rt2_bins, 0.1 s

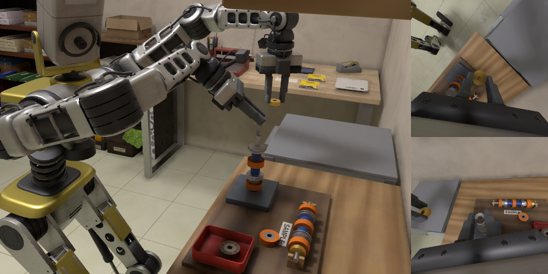R 522 48 231, 75 15 -64, 21 -98 0, 22. L 537 199 234, 0 0 -100, 90 44 0, 29. Base. Camera 648 -786 554, -27 87 -41, 95 31 2

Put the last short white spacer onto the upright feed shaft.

0 128 128 125 128 128 128 255 128 128 128 128 128 128 255 128 128 128
